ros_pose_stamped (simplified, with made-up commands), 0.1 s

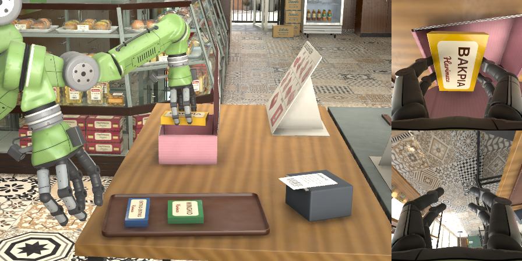R 508 -238 162, 35 0 -94, 0 100 1, 48, tips 18 -31 147, 18 32 146, -18 32 146, -18 -31 147. L 452 565 124, 14 1 -99, -14 99 -1, 79, tips 19 48 147, 18 -47 147, -18 -47 147, -18 48 147. Base. Camera 964 -1129 571, -26 93 -27, 96 27 0
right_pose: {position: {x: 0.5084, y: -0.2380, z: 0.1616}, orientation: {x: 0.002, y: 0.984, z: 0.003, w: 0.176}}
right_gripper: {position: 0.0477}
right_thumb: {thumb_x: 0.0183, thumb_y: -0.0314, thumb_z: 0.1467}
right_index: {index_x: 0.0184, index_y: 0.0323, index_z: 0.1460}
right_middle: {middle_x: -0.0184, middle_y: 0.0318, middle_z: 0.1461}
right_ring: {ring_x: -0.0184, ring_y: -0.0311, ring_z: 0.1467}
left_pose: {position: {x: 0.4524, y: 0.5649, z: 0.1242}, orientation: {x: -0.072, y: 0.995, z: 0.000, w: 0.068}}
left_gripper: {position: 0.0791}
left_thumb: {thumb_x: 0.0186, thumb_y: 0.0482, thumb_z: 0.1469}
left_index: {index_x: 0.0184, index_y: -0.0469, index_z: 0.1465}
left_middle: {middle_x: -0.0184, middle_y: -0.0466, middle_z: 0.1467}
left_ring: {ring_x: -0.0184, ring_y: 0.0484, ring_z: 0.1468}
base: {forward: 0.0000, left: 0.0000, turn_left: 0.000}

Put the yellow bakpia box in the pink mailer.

right_pose: {position: {x: 0.5086, y: -0.2377, z: 0.1615}, orientation: {x: 0.002, y: 0.984, z: 0.003, w: 0.175}}
right_gripper: {position: 0.0472}
right_thumb: {thumb_x: 0.0183, thumb_y: -0.0309, thumb_z: 0.1461}
right_index: {index_x: 0.0184, index_y: 0.0322, index_z: 0.1461}
right_middle: {middle_x: -0.0184, middle_y: 0.0314, middle_z: 0.1456}
right_ring: {ring_x: -0.0184, ring_y: -0.0309, ring_z: 0.1461}
left_pose: {position: {x: 0.4420, y: 0.6084, z: 0.1247}, orientation: {x: -0.137, y: 0.988, z: 0.008, w: 0.067}}
left_gripper: {position: 0.0641}
left_thumb: {thumb_x: 0.0186, thumb_y: 0.0374, thumb_z: 0.1466}
left_index: {index_x: 0.0184, index_y: -0.0301, index_z: 0.1455}
left_middle: {middle_x: -0.0184, middle_y: -0.0298, middle_z: 0.1456}
left_ring: {ring_x: -0.0184, ring_y: 0.0305, ring_z: 0.1459}
base: {forward: -0.0001, left: 0.0000, turn_left: 0.000}
